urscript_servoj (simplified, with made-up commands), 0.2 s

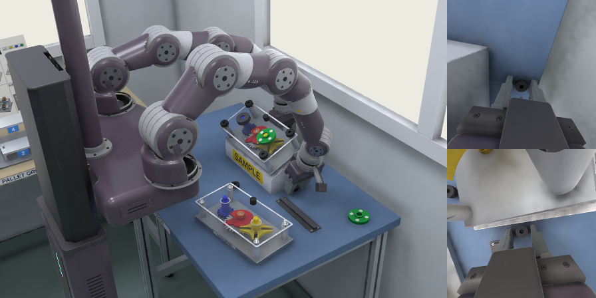R joints 1 46 48 62 48 33 -133, 476 -102 18, 0 41 -91, 100 0 0, 38. L joints -7 77 12 44 0 44 97, 604 124 14, 4 -1 -100, 100 0 4, 37. Torso joints 750. Base. Camera -339 -1153 998, 41 74 -54, 86 -51 -4
right: servoj([0.0091, 0.8103, 0.8330, 1.0796, 0.8321, 0.5823, -2.3241])
right: rq_move(151)
left: servoj([-0.1184, 1.3418, 0.2056, 0.7734, 0.0014, 0.7763, 1.6867])
left: rq_move(154)
set_torso([0.750])
set_base([0.000, 0.000, 0.0000])

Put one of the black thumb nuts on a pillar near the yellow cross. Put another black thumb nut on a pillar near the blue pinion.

right: servoj([0.0084, 0.8003, 0.8450, 1.0819, 0.8434, 0.5701, -2.3387])
right: rq_move(254)
left: servoj([-0.1179, 1.3429, 0.2048, 0.7726, 0.0014, 0.7782, 1.6862])
left: rq_move(255)
